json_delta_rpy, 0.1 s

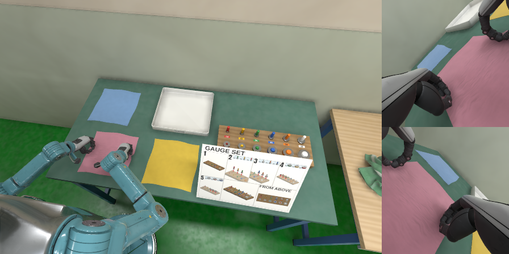R 439 -93 852, 0 0 -100, 100 8 0, 2, tips 17 45 118, 20 57 121, 4 67 123. L 448 115 853, 0 0 -100, -99 13 -1, 6, tips 17 -43 118, 21 -58 122, 4 -69 123. Base. Camera 81 -500 1834, 51 9 -86, 15 -99 -2

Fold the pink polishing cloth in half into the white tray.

{"right": {"grip": 0.21, "thumb": {"thumb_x": -1.7, "thumb_y": -28.6, "thumb_z": 8.2}, "index": {"index_x": 0.4, "index_y": 17.9, "index_z": 4.6}, "middle": {"middle_x": 0.0, "middle_y": 10.0, "middle_z": 3.9}}, "left": {"grip": 0.17, "thumb": {"thumb_x": -2.8, "thumb_y": 28.3, "thumb_z": 8.6}, "index": {"index_x": 0.7, "index_y": -19.4, "index_z": 5.1}, "middle": {"middle_x": 0.0, "middle_y": -8.4, "middle_z": 3.6}}}
